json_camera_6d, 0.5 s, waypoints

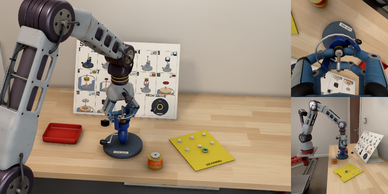R -90 77 1551, -2 87 50, -91 19 -37, 18, tips 17 -18 130, 18 16 132, -18 5 128, -18 -5 127. Camera 952, 1 -87 -50
{"arm": {"position": [-0.090, 0.077, 1.551], "rotation": [0.418, 0.462, -0.783, -0.908, 0.191, -0.372], "gripper": 0.018, "thumb": [0.017, -0.018, 0.130], "index": [0.018, 0.016, 0.132], "middle": [-0.018, 0.005, 0.128], "ring": [-0.018, -0.005, 0.127]}}

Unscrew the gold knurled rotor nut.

{"arm": {"position": [-0.093, 0.080, 1.547], "rotation": [0.678, 0.377, -0.631, -0.734, 0.326, -0.595], "gripper": 0.020, "thumb": [0.017, -0.020, 0.130], "index": [0.018, 0.017, 0.132], "middle": [-0.018, 0.006, 0.128], "ring": [-0.018, -0.006, 0.128]}}
